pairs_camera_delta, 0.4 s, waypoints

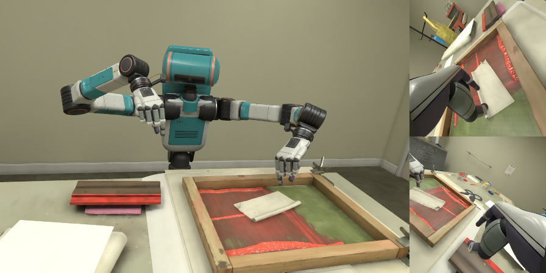R -136 -18 913, 15 96 23, 42 15 -89, 20, tips 15 20 122, 15 74 123, 6 36 87, -9 31 78, -18 33 70. L 257 137 960, 3 98 19, 79 -14 59, 18, tips 15 -22 122, 15 -73 123, 6 -37 87, -9 -31 78, -18 -32 70. Camera 504, 10 -94 -34

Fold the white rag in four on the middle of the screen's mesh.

R: position x=+0 y=+0 z=+1 grip=+1 thumb thumb_x=+0 thumb_y=+0 thumb_z=+0 index index_x=+0 index_y=+0 index_z=+0 middle middle_x=+0 middle_y=+0 middle_z=+0 ring ring_x=+0 ring_y=+0 ring_z=+0 little little_x=+0 little_y=+0 little_z=+1 | L: position x=+1 y=+0 z=+1 rotation rx=-0.1 ry=+1.3 rz=+0.5 grip=+1 thumb thumb_x=+0 thumb_y=+0 thumb_z=+0 index index_x=+0 index_y=+0 index_z=+0 middle middle_x=+0 middle_y=+0 middle_z=+0 ring ring_x=+0 ring_y=+0 ring_z=+0 little little_x=+0 little_y=+0 little_z=+0
